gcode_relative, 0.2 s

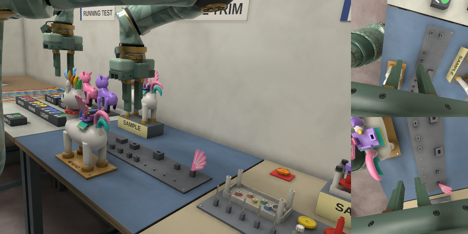R 425 -143 195, 4 -1 -100, 100 -7 4, 22. L 422 188 241, 0 0 -100, 100 -7 0, 30. Base. Camera -50 -652 355, 77 59 -25, 62 -78 8

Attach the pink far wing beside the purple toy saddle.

T1 G91 G1 X28.9 Y-28.7 Z-18.3 A0.6 B5.0 C0.0 S22.1
